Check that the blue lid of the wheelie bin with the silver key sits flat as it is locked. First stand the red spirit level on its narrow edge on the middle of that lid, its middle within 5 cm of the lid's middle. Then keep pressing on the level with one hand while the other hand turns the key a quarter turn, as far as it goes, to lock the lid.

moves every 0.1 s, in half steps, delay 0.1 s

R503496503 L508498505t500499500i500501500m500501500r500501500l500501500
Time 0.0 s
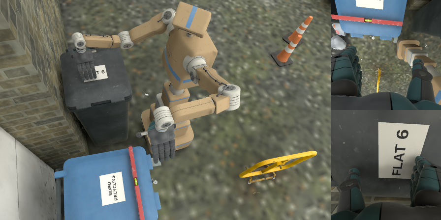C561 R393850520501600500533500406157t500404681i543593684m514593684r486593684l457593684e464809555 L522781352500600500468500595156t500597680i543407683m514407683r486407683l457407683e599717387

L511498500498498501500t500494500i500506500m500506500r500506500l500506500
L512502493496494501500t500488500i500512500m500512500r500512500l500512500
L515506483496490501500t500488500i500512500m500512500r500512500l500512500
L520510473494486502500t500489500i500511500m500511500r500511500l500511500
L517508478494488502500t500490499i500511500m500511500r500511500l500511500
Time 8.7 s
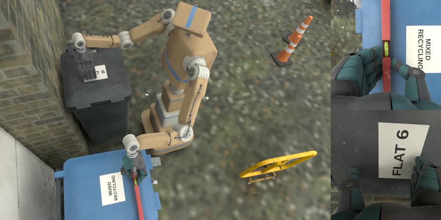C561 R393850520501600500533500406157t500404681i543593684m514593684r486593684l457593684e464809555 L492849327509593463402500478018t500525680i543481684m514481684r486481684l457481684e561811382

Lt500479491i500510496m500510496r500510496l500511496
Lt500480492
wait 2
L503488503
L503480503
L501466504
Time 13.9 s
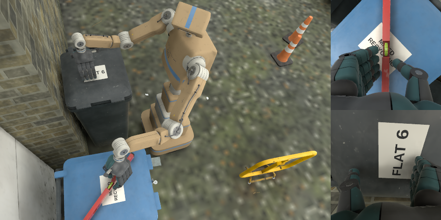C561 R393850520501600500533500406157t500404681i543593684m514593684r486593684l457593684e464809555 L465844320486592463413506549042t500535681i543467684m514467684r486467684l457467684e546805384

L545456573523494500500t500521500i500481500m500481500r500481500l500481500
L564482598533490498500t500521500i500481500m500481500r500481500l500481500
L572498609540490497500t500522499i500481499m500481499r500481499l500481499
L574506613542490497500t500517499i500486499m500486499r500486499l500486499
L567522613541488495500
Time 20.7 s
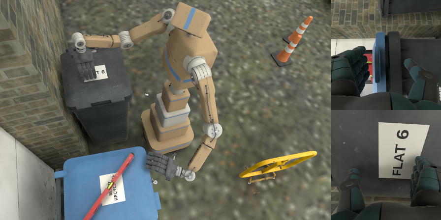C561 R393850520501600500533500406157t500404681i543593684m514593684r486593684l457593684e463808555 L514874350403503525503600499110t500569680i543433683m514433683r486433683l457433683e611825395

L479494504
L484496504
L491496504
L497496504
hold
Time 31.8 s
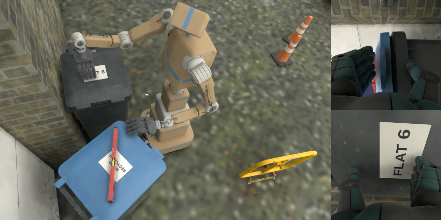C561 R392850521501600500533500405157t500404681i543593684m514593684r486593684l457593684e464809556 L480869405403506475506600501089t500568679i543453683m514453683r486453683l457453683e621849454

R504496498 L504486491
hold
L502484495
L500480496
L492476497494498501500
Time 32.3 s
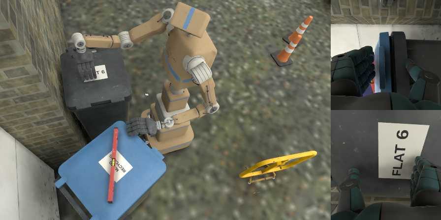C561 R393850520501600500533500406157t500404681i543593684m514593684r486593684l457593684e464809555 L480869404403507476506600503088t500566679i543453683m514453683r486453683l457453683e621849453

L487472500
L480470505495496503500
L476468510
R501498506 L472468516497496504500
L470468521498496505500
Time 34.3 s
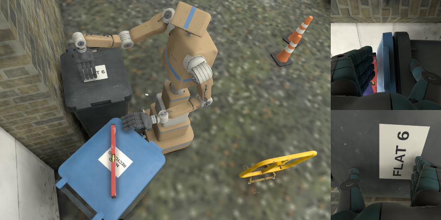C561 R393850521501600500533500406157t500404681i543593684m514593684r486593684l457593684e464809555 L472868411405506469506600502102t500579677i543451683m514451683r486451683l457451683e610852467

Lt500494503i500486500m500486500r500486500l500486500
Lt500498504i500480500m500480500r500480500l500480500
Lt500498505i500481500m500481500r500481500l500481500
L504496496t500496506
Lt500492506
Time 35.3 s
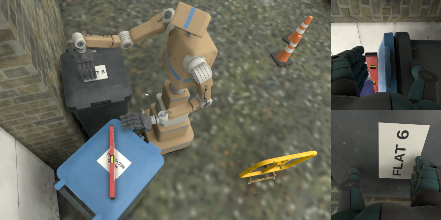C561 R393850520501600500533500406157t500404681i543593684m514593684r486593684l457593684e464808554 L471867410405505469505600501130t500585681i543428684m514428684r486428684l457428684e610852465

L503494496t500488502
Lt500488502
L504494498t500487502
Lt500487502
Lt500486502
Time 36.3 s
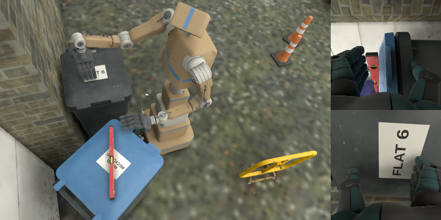C561 R393850520501600500533500406157t500404681i543593684m514593684r486593684l457593684e464809555 L471867409405504469504600500131t500585679i543428684m514428684r486428684l457428684e610853465

Lt500481504
Lt500480504
Lt500479504
Lt500478504
Lt500477504
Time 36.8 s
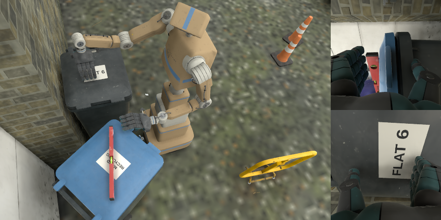C561 R393850520501600501533500406157t500404681i543593684m514593684r486593684l457593684e464809555 L470866409405503469504600500131t500585679i543428684m514428684r486428684l457428684e610853465

Lt500476504
hold
Lt500475505
Lt500474505
Lt500473505
Lt500472505
hold
Lt500471505
Lt500470505
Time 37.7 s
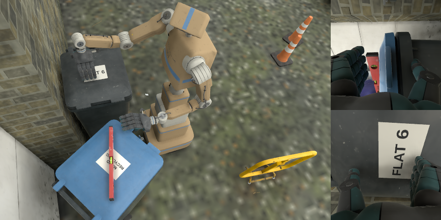C561 R393850520501600501533500406157t500404681i543593684m514593684r486593684l457593684e464809555 L470866409405503469503600500131t500585679i543428684m514428684r486428684l457428684e610853465

Lt500469505
Lt500468505
Lt500467505
hold
Lt500466505
Lt500466505
Lt500465505
Lt500464505
hold
Lt500464505
Lt500464505
hold
hold
Lt500464504
hold
Lt500463504
hold
hold
hold
hold
hold
Lt500462504
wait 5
Lt500461503
hold
hold
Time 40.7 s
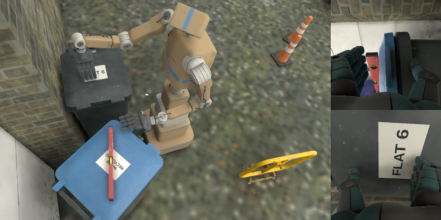C561 R392850520501600501533500406157t500404681i543593684m514593684r486593684l457593684e464810555 L470867409405503468504600500128t500583680i543428684m514428684r486428684l457428684e610853465

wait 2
L512498510
L513500509
L514506511500502500500
L517510512
L519514511t500464503
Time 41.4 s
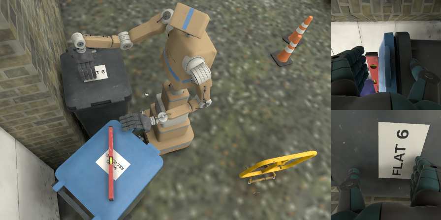C561 R392850520501600501533500406157t500404681i543593684m514593684r486593684l457593684e464810556 L470867408405502468503600500127t500581680i543428684m514428684r486428684l457428684e610853465

L520518513499502498500t500466503
L521522512497502499500t500469503
L525526510
L536528509502500499500t500476502
L546526506503500501500t500482501
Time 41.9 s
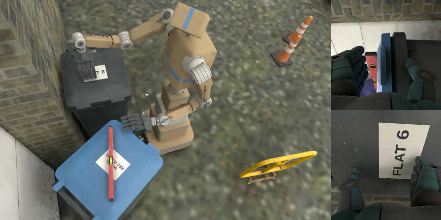C561 R393850520501600500533500406157t500404681i543593684m514593684r486593684l457593684e464810556 L473870410405499469500600497114t500569683i543428684m514428684r486428684l457428684e610852466

L556520505501500502500t500489500
L561516505501500502500t500497500
L551512504501498502500t500513498
L533506504499498503500t500521497
L517502503t500520497
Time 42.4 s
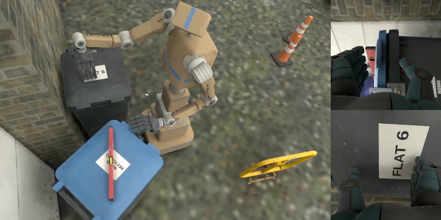C561 R393850520501600500533500406157t500404681i543593684m514593684r486593684l457593684e464808555 L486874411405495468496600498103t500557684i543428684m514428684r486428684l457428684e619849468

Lt500513497
Lt500506498
hold
hold
hold
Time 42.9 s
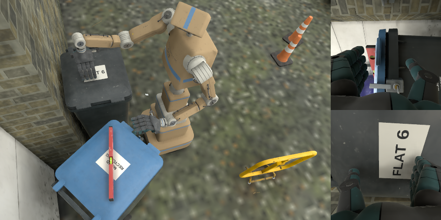C561 R393850520501600500533500406157t500404681i543593684m514593684r486593684l457593684e463808554 L488875411406495468495600498121t500575681i543428684m514428684r486428684l457428684e620848468

L503498501
hold
L502498499
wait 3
R499490489496500500500 L506498504t500495500i500505500m500505500r500505500l500505500
R496480475493498499500 L513500504501498502500t500490500i500511500m500511500r500511500l500511500
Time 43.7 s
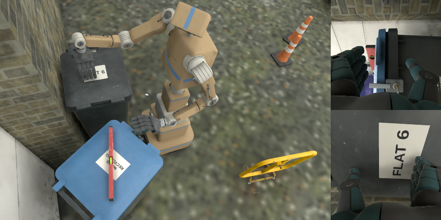C561 R393850520501600500533500406157t500404681i543593684m514593684r486593684l457593684e464808555 L488875411406495468495600498121t500575681i543428684m514428684r486428684l457428684e620848468

R496464453485498496500 L521502505499496503500t500489500i500512500m500512500r500512500l500512500
R500452433478498495500 L528504506499494503500t500489500i500512500m500512500r500512500l500512500
R509442424474498493500 L530506507499492503500t500489500i500512500m500512500r500512500l500512500
R522442422474496488500 L531508509499492503500t500489500i500512500m500512500r500512500l500512500
R531448422471496487500 L531506509497492504500t500489500i500512500m500512500r500512500l500512500
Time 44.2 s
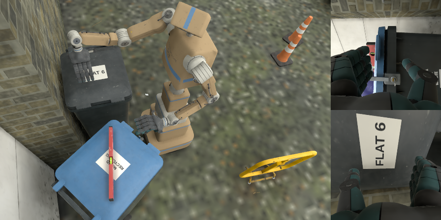C561 R393838501507598480534479408157t500404681i543593684m514593684r486593684l457593684e459797549 L495877412408492462493600497088t500561681i543447684m514447684r486447684l457447684e623846474

R536456420469496487500 L531506509497492504500t500489500i500512500m500512500r500512500l500512500
R539464418466496486500 L532508506499492503500t500489500i500512500m500512500r500512500l500512500
R541468417466496486500 L530508503499492503500t500488500i500512500m500512500r500512500l500512500
R541474417468496485500 L530508501497492504500t500488500i500512500m500512500r500512500l500512500
R541476417468496485500 L528508497497492504500t500488500i500511500m500511500r500511500l500511500
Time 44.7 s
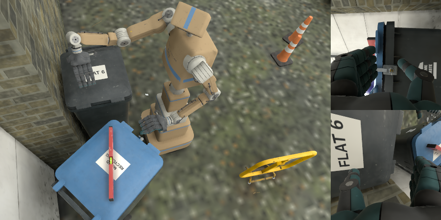C561 R401829480519588456533452419157t500404681i543593684m514593684r486593684l457593684e459795546 L502879413411490456491599495060t500548681i543463684m514463684r486463684l457463684e624845478

R542476419465496484500 L525506492499490503500t500488500i500506500m500506500r500506500l500506500
R544476418465496484500 L521506488499490503500t500487500i500504500m500504500r500504500l500504500
R545478420465496484500 L517506485497490504500t500497499i500502499m500502499r500502499l500502499
R546480421466498486500 L515506481497492504500t500491498i500506499m500506499r500506499l500506499
R546480421466498486500 L513504480497492504500t500495500i500501500m500501500r500501500l500501500
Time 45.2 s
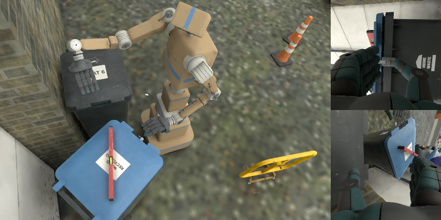C561 R412823457532566433527425439157t500404681i543593684m514593684r486593684l457593684e461796541 L508882410415486449488599492038t500535681i543472683m514472683r486472683l457472683e624844479

R548478422466498486500 L513506480499492503500t500494499i500501500m500501500r500501500l500501500
R550478421465498484500 L510504479499492503500t500499500i500498500m500498500r500498500l500498500
R551480423465500484500 L510504479499492503500t500499500i500499500m500499500r500499500l500499500
R552478425466500486500 L508502480499492503500
R555476426466500486500 L510504484498492501500
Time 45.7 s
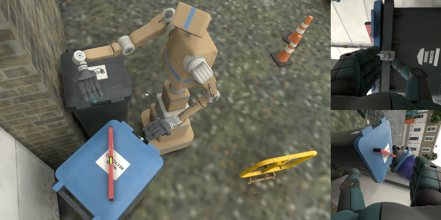C561 R424818434541537417516407466157t500404681i543593684m514593684r486593684l457593684e466801534 L511884403419483443486599490032t500531680i543473683m514473683r486473683l457473683e623846474

R558474424468502485500 L508502489498494501500
R560476428468502485500 L505500493499496503500
R561474429468502485500
R557474436471502486500
R544480454479502490500
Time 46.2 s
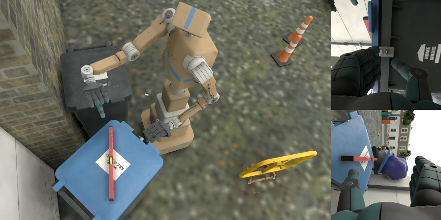C561 R439811412543505410502400496157t500404681i543593684m514593684r486593684l457593684e474805525 L512885400422482441485598489032t500531680i543473683m514473683r486473683l457473683e622847472

R530486474486502494500
R514490493
hold
hold
hold
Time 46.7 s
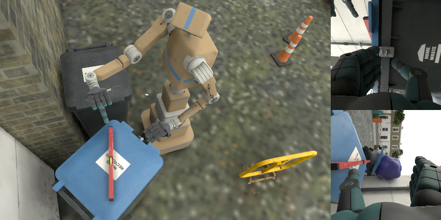C561 R443809406542495409498400505157t500404681i543593684m514593684r486593684l457593684e478806520 L512885400422482441485598489032t500531680i543473683m514473683r486473683l457473683e622847473

hold
L501496502
Re496500497 Le500506500
R504494504
Re496508497 L502496504e504514503
Re497514499 Le507518505
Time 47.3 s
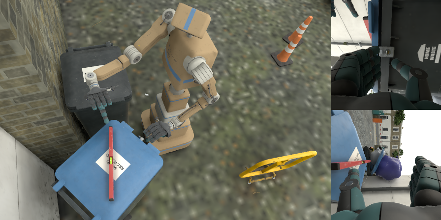C561 R443809406542495409498400504157t500404681i543593684m514593684r486593684l457593684e478807520 L512885400422482441485598489032t500531680i543473683m514473683r486473683l457473683e622848473

Re497520499 Le508522507
Re495516498 L502494504e507520505
Re495518498 Le507522505
Re495522498 Le505528506
R504494504e495526498 Le508530507
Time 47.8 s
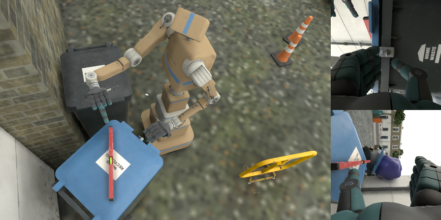C561 R443809406542495409498400504157t500404681i543593684m514593684r486593684l457593684e478814520 L512885400422482440485598489032t500531680i543473683m514473683r486473683l457473683e625853475

Re494526496 L500496504e508532507
Re492526497 Le507532510
R503494505e492526497 Le508534507
Re492526497 Le509536504
Re491526496 Le509536504
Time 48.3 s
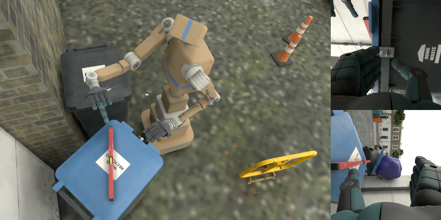C561 R443808406542496409498400504157t500404681i543593684m514593684r486593684l457593684e477824520 L512885400422482440486598489032t500531680i543473683m514473683r486473683l457473683e628861479

Re491524496 Le507536505
Re491522496 Le504536504
Re491522496 L500494504e504536504
Re489522496 L500496504e504536504
Re489522496 Le505538502
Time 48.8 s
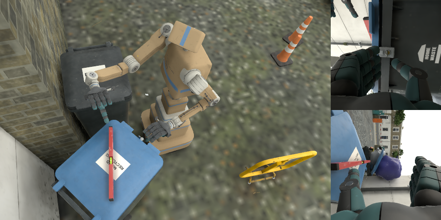C561 R443809406542496409498400504157t500404681i543593684m514593684r486593684l457593684e475832520 L512885400422482440486598489032t500531680i543473683m514473683r486473683l457473683e631870481

Re489522496 Le503540501
Re489522496 Le504540500
Re491518496 Le503536501
Re492514497 Le502532499
Re491512496 L500498504e501528497
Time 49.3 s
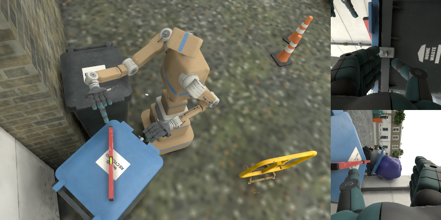C561 R443808406542496409498400504157t500404681i543593684m514593684r486593684l457593684e472839519 L512885400422482440485598489032t500531680i543473683m514473683r486473683l457473683e633879483

Re492510497 Le499526498
Re492508497 Le499522498
Re494506496 Le499518498
R502498504 L501498506
hold
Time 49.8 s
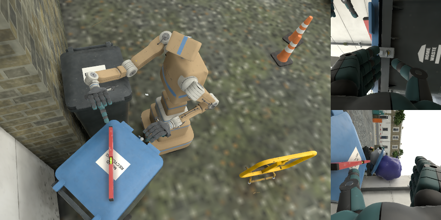C561 R443808406542495409498400504157t500404681i543593684m514593684r486593684l457593684e471843519 L512885400422482440485598489032t500531680i543473683m514473683r486473683l457473683e634885484

Le499510494
Le501512493
Le501512493
Le500512496
R503498505 Le500512496
Le500512496
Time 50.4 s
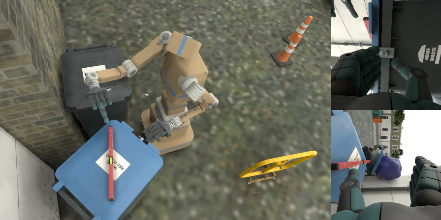C561 R443809406542495409498400504157t500404681i543593684m514593684r486593684l457593684e471843519 L512885400422482440485598489032t500531680i543473683m514473683r486473683l457473683e634885484

hold
hold
R507500496 L498498505t500496500i500504500m500504500r500504500l500504500
R510502488 L495498507
R517508476499498498500 L490498507i500504500m500504500r500504500l500504500
R522512467499496498500 L486500507500502500500t500496500i500504500m500504500r500504500l500504500
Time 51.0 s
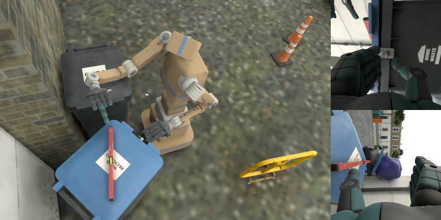C561 R444809404542495409498400504157t500404681i543593684m514593684r486593684l457593684e471843518 L511885400422482440485598489028t500529680i543475683m514475683r486475683l457475683e633886484

R524518463 L481500507t500496500i500504500m500504500r500504500l500504500
R522518467498498501500 L482498504t500499500i500500501m500500501r500500501l500500501
R513520482 L484496504t500493498i500502499m500502499r500502499l500502499
R505520497 L486496503t500500501i500500501m500500501r500500501l500500501
R503518505 L489496501499500498500t500495498i500503499m500503499r500503499l500503499
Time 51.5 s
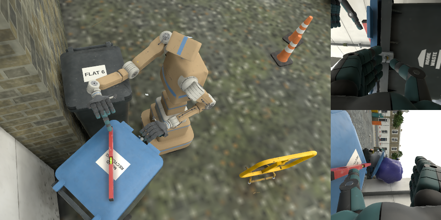C561 R449815395545494411497400505157t500404681i543593684m514593684r486593684l457593684e474839512 L506885400422482441485598489021t500525680i543479683m514479683r486479683l457479683e628889484

R504514504 L490496498t500500501i500501500m500501500r500501500l500501500
R504512504 L492494497t500498500
R504510503 L495496498t500495498i500502499m500502499r500502499l500502499
R503506505 L496496500t500501500i500499500m500499500r500499500l500499500
R504506504 L496498502t500502501
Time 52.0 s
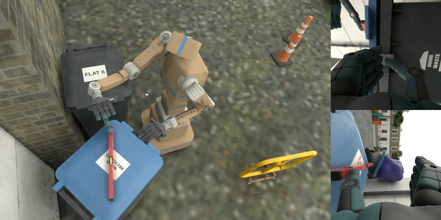C561 R449819395544494411498400506157t500405681i543593684m514593684r486593684l457593684e475842513 L503885398422482441486598489016t500522679i543480683m514480683r486480683l457480683e627891480

R504504503t500497499 Li500499501m500499501r500499501l500499501
Rt500495498
Rt500494497
Rt500493496
Rt500492496
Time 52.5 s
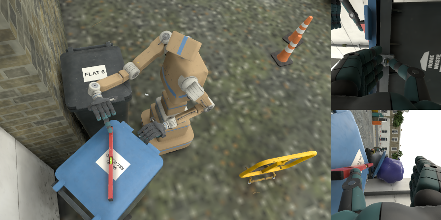C561 R449820395545494411498400506157t500408682i543593684m514593684r486593684l457593684e475842513 L503885398422482441486598489018t500523680i543480684m514480684r486480684l457480684e626891480

hold
Rt500491496 L501498506
hold
Rt500492495 L501498506
Rt500492495
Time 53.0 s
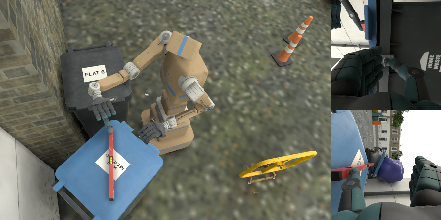C561 R449819395545494411498400506157t500405681i543593684m514593684r486593684l457593684e475842513 L503885398422482440486598489018t500523680i543480684m514480684r486480684l457480684e626891480

Rt500491495
R502502504
hold
hold
Rt500491496 Lt500496500i500505500m500505500r500505500l500505500
Lt500495500
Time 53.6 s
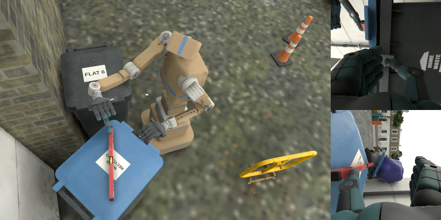C561 R449819395545494411498400506157t500404680i543593684m514593684r486593684l457593684e475841512 L503885398422482440486598489018t500523680i543480684m514480684r486480684l457480684e626891480

Li500505500m500505500r500505500l500505500
Rt500491495 Lt500495500i500505500m500505500r500505500l500505500
Lt500495500i500505500m500505500r500505500l500505500
Lt500495500i500505500m500505500r500505500l500505500
Lt500495500i500505500m500505500r500501500l500505500
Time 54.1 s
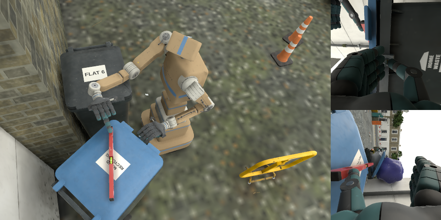C561 R449819395545493411498400506157t500404681i543593684m514593684r486593684l457593684e475841512 L503885398422482440486598489005t500518680i543487684m514487684r486487684l457487684e626891480

Lt500495500i500505500m500505500r500499500l500505500
Lt500495500
R502508504 Lt500495497i500503498m500503498r500504498l500503498
R502510504t500490495 Lt500488494i500507497m500507497r500507497l500507497
R502512504 Lt500481489i500510495m500510495r500510495l500510495
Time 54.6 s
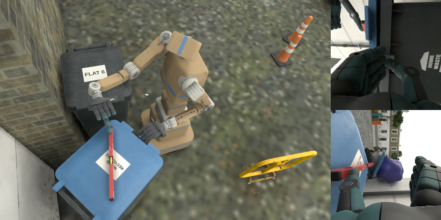C561 R449819395545493411498400506157t500405681i543593684m514593684r486593684l457593684e475842513 L503884399422482440486598489000t500513680i543490684m514490684r486490684l457490684e626891480

L502500504510502506500t500481490
R501510502 L503500505531508522500i500510496m500510496r500510496l500510496
Rt500487493 L503500505551512539500
L503500505566514552500
Rt500486492 L503502505573516557500
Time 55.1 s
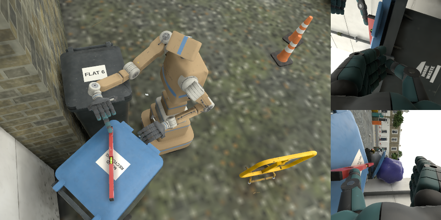C561 R449820395545494411498400506157t500406682i543593684m514593684r486593684l457593684e475842513 L502884399422482441466593516000t500512679i543491683m514491683r486491683l457491683e626891480

L502502504576518558500
L502502504577518560500
Rt500485492 L502504504579518559500
L500504504576518558500
Rt500485492 L500506504575518556500
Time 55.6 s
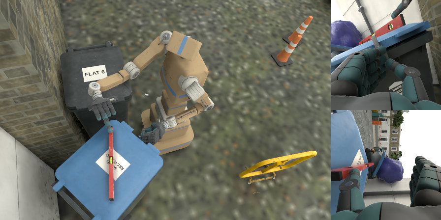C561 R449820395545494411498400506157t500405681i543593684m514593684r486593684l457593684e475841512 L503884398422481440437531571000t500513679i543491683m514491683r486491683l457491683e626891480

Rt500485491 L500506504574518555500
L499506507571518552500
Rt500484491 L497504508567518549500
L496502506561516546500
R502510504502500499500 L502490504550512542500
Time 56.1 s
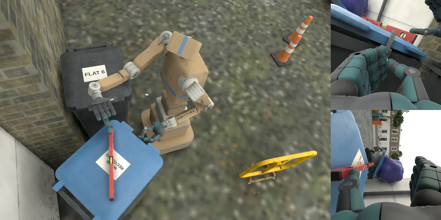C561 R449820395545493411498400506157t500405681i543593684m514593684r486593684l457593684e475841513 L502886399422483440452454575000t500512679i543493683m514493683r486493683l457493683e625891481

L504492503539510534500
Rt500484491 L505492502528508524500
L505492502515504513500
Rt500483490
hold
